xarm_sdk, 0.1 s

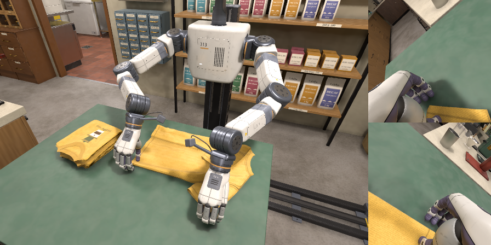R 706 -123 17, -3 0 -100, 100 0 -3, 31, tips 15 24 124, 21 70 126, 4 70 125, -13 71 122, -28 73 109. L 785 183 15, -3 0 -100, -100 0 3, 36, tips 15 -21 124, 21 -72 125, 4 -72 125, -13 -73 121, -27 -75 110. Base. Camera 1149 258 592, -76 -31 -58, -37 93 0
right.set_servo_cartesian([706.5, -122.7, 16.5, -178.3, -0.1, 90.3])
right.set_gripper_position(272)
right.move_thumb(15.1, 24.0, 124.5)
right.move_index(20.9, 69.8, 125.7)
right.move_middle(3.9, 69.7, 125.2)
right.move_ring(-12.7, 70.7, 121.6)
right.move_little(-27.6, 72.5, 109.3)
left.set_servo_cartesian([785.2, 182.8, 15.4, 178.0, -0.2, -89.9])
left.set_gripper_position(317)
left.move_thumb(15.0, -21.3, 124.1)
left.move_index(21.0, -72.0, 125.2)
left.move_middle(4.2, -72.3, 125.2)
left.move_ring(-12.5, -73.3, 121.2)
left.move_little(-27.2, -75.0, 109.5)
base.move(0.0, 0.0, 0.0)

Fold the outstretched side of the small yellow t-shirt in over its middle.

right.set_servo_cartesian([706.3, -122.7, 13.5, -177.8, 0.1, 90.3])
right.set_gripper_position(271)
right.move_thumb(15.2, 24.1, 124.9)
right.move_index(20.9, 69.7, 125.7)
right.move_middle(3.9, 69.1, 125.5)
right.move_ring(-12.7, 70.6, 121.6)
right.move_little(-27.5, 72.8, 109.3)
left.set_servo_cartesian([785.2, 182.8, 12.4, 178.0, -0.2, -89.9])
left.set_gripper_position(320)
left.move_thumb(15.1, -21.0, 124.1)
left.move_index(21.0, -72.3, 125.2)
left.move_middle(4.1, -72.5, 125.3)
left.move_ring(-12.6, -73.2, 121.2)
left.move_little(-27.1, -75.1, 109.5)
